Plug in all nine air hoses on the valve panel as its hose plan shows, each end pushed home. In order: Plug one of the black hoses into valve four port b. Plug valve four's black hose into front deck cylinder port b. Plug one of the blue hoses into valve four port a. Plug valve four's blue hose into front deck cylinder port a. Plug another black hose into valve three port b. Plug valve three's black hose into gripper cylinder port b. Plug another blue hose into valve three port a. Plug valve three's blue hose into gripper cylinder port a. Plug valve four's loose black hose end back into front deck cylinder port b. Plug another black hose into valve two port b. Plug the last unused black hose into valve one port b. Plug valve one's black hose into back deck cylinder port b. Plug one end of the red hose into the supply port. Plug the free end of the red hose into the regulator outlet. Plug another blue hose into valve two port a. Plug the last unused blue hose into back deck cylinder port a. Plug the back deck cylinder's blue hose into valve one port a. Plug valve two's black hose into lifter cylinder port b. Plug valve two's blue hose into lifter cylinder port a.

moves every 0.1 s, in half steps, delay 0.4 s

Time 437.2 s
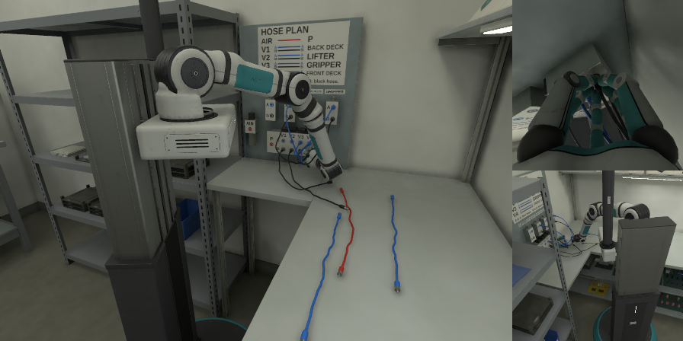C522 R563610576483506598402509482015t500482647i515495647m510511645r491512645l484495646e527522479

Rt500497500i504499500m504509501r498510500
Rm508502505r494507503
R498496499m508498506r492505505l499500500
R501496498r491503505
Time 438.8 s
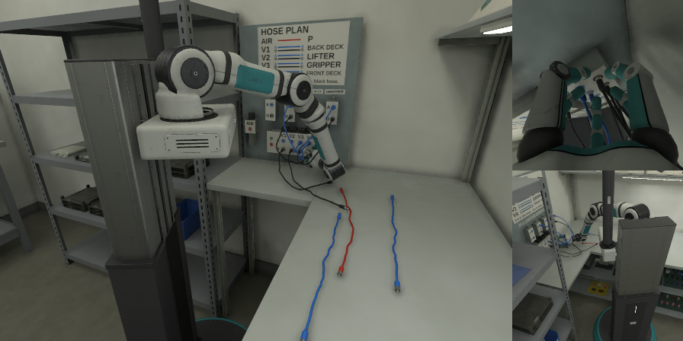C522 R566609574483506598402509482046t500469647i529491646m518525647r480525647l471490646e528523477

R500496497
R511496488r501501500
R523496475
R534496461498500499500
R542494447496502495500
R545492433494504488500r499501500
R543492425492506484500
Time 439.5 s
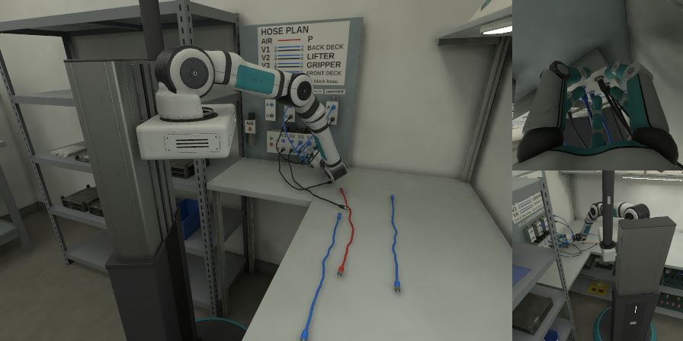C522 R568609572483506598402509482044t500469647i529491646m518525647r483524646l471490646e528523477

R534492431488510479500
R520494440483514475500
R507496450481516476500
R499496457481514476500
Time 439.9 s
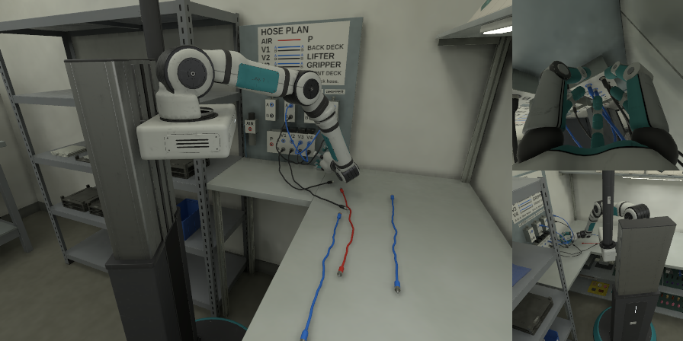C522 R579608558487511598402516485045t500470647i529491646m518525647r482525646l471490646e534519468

R497498463481512476500
R495498466478512476500
R494498468476510475500
R493498470476506475500
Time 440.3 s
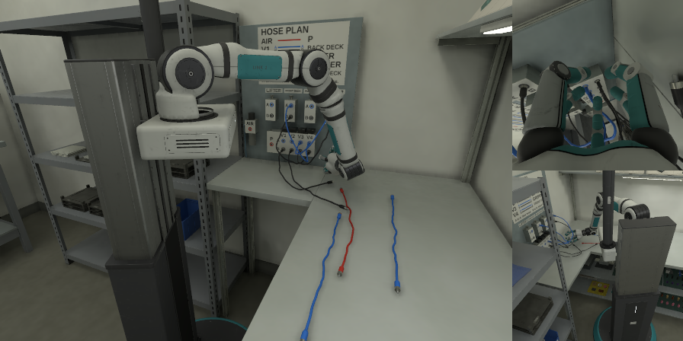C522 R582608546501525597406533492045t500470647i529491646m518525647r482525646l471490646e537503464

R491498471476504475500
R493498472475502477500
R490498473475502477500
R490496473474500478500
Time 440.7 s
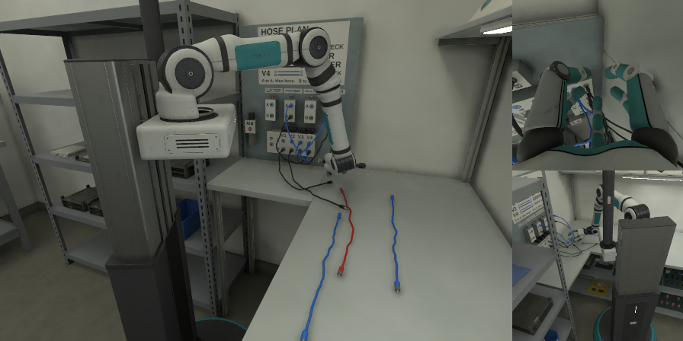C522 R582609539514540591413549492045t500470647i529491646m518525647r482525646l471490646e536491464

R489496474471496479500
R489496474471496479500
R487496473473494480500
R487496473473492480500t500502500i499500500m499499500r501499500l501501500
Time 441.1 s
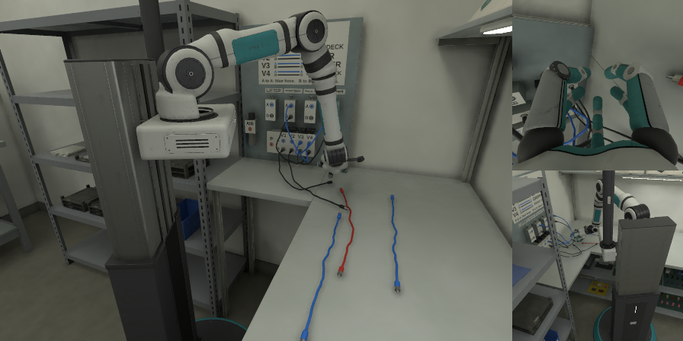C522 R581609533524553582424562482045t500470647i529491646m518525647r482525646l471490646e533481465

R486494475472492481500t500501500r500499500
R483494475472490484500t500504498i494502498m496495498r503496498l505502498
R482494477472488484500t500501500i499500500m499499500r500499500l501500500
R482494477472488484500
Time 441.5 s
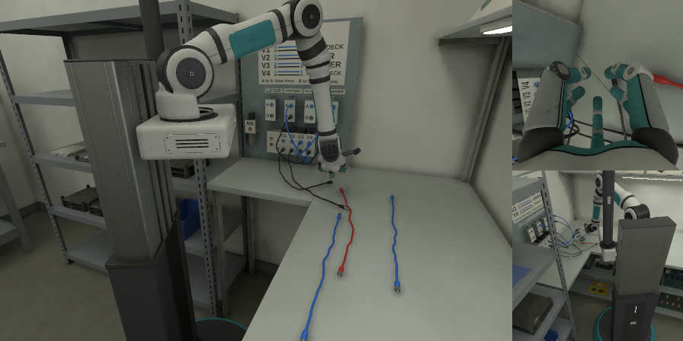C522 R579609527530564570436568465045t500470647i529491646m518525647r482525646l471491646e529473466

R484494481477490488500t500502499i497501499m498497499r502498499l503501499
R488494483482492491500t500500501i500500501m500500501r500501501l500500501
R492496487486494495500t500501500i499500500m499499500r501500500l501500500
R494496491490496497500t500503499i496501498m497496498r502497498l504501498
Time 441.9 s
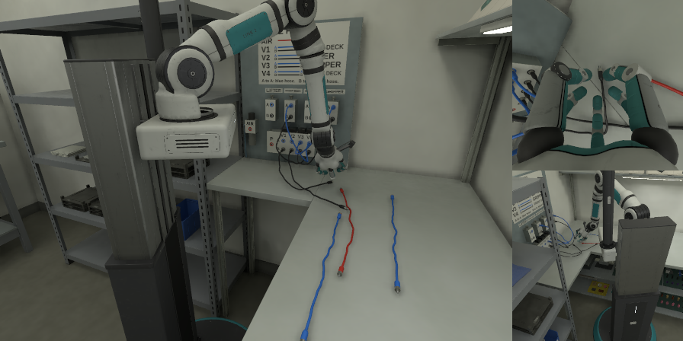C522 R576609521534574558449566445040t500472646i526491646m516522646r483523646l473491646e525466467

Rt500501500i500500501m501500500r501499500l500500501
R497498498498498499500t500499501i501500501l499500501
Rt500498501r499501502
Rm501502501
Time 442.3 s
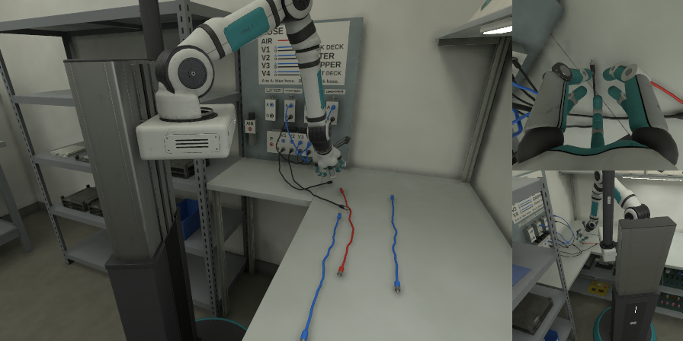C522 R574609519535579551455562436037t500473646i525492646m515521646r484523646l475492646e523463468

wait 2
R499508514497504500500t500501500i499500500m499500500l501500500
R501522533495508504500t500504499i495502498m497496498r503495498l505502498
R503536550491514506500t500501500i498501500m499499500r501499500l501500500
R507542560491518506500t500502499i497501499m499498499r502498499l502501499
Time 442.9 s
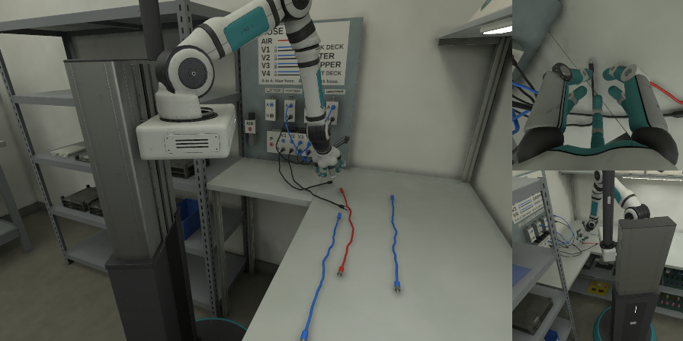C522 R574609518535579551456561435039t500473647i526492647m516522647r484522647l474492647e522463468

R505542554494514505500t500504499i494502498m496495498r504495498l506502498
R504538538496512505500t500501500i499500500m500499500r500499500l500500501
R503530522498508503500t500502500i496501499m498497499r502497499l504501499
R503524510t500498501i504499502m502502502r498502502l496499502
